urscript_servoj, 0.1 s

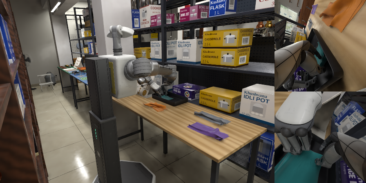R joints 82 -1 -84 43 110 -44 -36, 676 231 33, -2 0 -100, 10 99 0, 21, tips 14 25 134, 16 77 135, 7 47 80, -11 43 72. L joints 67 70 -104 114 42 -8 -9, 603 230 34, 46 0 -89, 0 100 0, 20, tips 14 -26 134, 17 -76 136, 7 -47 79, -11 -43 71. Torso joints 729. Base. Camera -501 -1120 597, 51 82 -28, 84 -54 -6
servoj([1.4378, -0.0178, -1.4645, 0.7468, 1.9210, -0.7618, -0.6328]) # right
rq_move(204) # right
set_thumb([0.014, 0.025, 0.134]) # right
set_index([0.016, 0.077, 0.135]) # right
set_middle([0.007, 0.047, 0.080]) # right
set_ring([-0.011, 0.043, 0.072]) # right
servoj([1.1696, 1.2301, -1.8088, 1.9908, 0.7373, -0.1444, -0.1568]) # left
rq_move(207) # left
set_thumb([0.014, -0.026, 0.134]) # left
set_index([0.017, -0.076, 0.136]) # left
set_middle([0.007, -0.047, 0.079]) # left
set_ring([-0.011, -0.043, 0.071]) # left
set_torso([0.729])
set_base([0.000, 0.000, 0.0000])

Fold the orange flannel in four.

servoj([1.4394, -0.0296, -1.4567, 0.7270, 1.9207, -0.7682, -0.6399]) # right
rq_move(207) # right
set_thumb([0.014, 0.026, 0.134]) # right
set_index([0.016, 0.076, 0.135]) # right
servoj([1.1759, 1.2337, -1.8182, 1.9889, 0.7426, -0.1370, -0.1612]) # left
rq_move(208) # left
set_thumb([0.015, -0.026, 0.134]) # left
set_index([0.017, -0.075, 0.136]) # left
set_middle([0.007, -0.047, 0.080]) # left
set_ring([-0.011, -0.044, 0.071]) # left
